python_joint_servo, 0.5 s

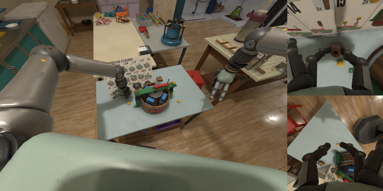R joints 117 46 -131 86 -70 19 -42, 579 -384 249, 0 0 -100, -98 20 0, 23, tips 0 -21 145, 23 102 129, 0 20 147, -23 101 131. L joints 89 32 -125 91 -53 -13 -107, 568 237 44, 18 9 -98, 25 -97 -4, 18, tips 0 21 144, 23 -97 134, 0 -15 145, -23 -97 134. Torso joints 762. Base. Camera 127 10 736, 55 8 -83, 14 -99 0
right.servo_j([2.048, 0.804, -2.294, 1.506, -1.221, 0.338, -0.730])
right.gripper.move(0.023)
right.move_thumb(0.000, -0.021, 0.145)
right.move_index(0.023, 0.102, 0.129)
right.move_middle(0.000, 0.020, 0.147)
right.move_ring(-0.023, 0.101, 0.131)
left.servo_j([1.559, 0.561, -2.181, 1.584, -0.932, -0.224, -1.872])
left.gripper.move(0.018)
left.move_thumb(0.000, 0.021, 0.144)
left.move_index(0.023, -0.097, 0.134)
left.move_middle(0.000, -0.015, 0.145)
left.move_ring(-0.023, -0.097, 0.134)
torso.move(0.762)
base.move(0.000, 0.000, 0.000)

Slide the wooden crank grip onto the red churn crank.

right.servo_j([2.050, 0.805, -2.294, 1.506, -1.223, 0.339, -0.731])
right.gripper.move(0.024)
right.move_thumb(0.000, -0.022, 0.145)
right.move_ring(-0.023, 0.103, 0.128)
left.servo_j([1.680, 0.592, -2.155, 1.681, -1.028, -0.164, -1.840])
left.gripper.move(0.003)
left.move_thumb(0.000, -0.001, 0.135)
left.move_index(0.023, -0.084, 0.142)
left.move_middle(0.000, 0.015, 0.129)
left.move_ring(-0.023, -0.084, 0.142)
torso.move(0.760)
